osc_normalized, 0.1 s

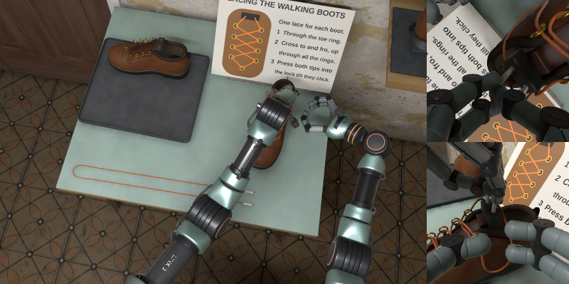R 789 -38 936, 37 88 -31, 93 -36 9, 12, tips 0 -15 129, 12 14 131, -12 14 131. L 810 36 944, 68 -7 -73, -54 64 -56, 0, tips 0 0 143, 12 -5 147, -12 4 143. Base. Camera 147 57 2144, 35 11 -93, 31 -95 1

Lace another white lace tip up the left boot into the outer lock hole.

[0.000, 0.000, 0.000, 0.000, 0.000, 0.000, 0.82, 0.000, 0.000, 0.000, 0.000, 0.000, 0.000, 0.000, 0.000, 0.000, 0.000, 0.000, 0.000, 0.000, 0.000, 0.000, 0.99, 0.000, 0.033, 0.006, 0.000, -0.031, 0.006, 0.000, -0.026, 0.007, 0.000, 0.000, 0.000]
